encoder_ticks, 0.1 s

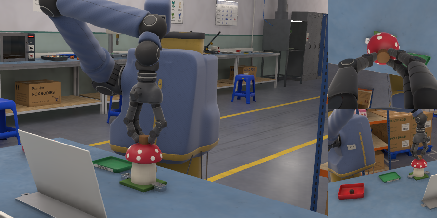R joints 127 -1 -103 96 -71 35 -74, 632 234 960, 0 1 -100, -14 -99 0, 21, tips 0 -23 175, 15 23 177, -15 20 177. Torso joints 458. Camera 1955 883 1309, -90 -40 -17, -41 91 3
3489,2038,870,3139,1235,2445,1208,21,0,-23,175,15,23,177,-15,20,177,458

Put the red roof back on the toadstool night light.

3464,2041,896,3134,1200,2423,1483,7,0,1,165,15,2,169,-15,5,172,458
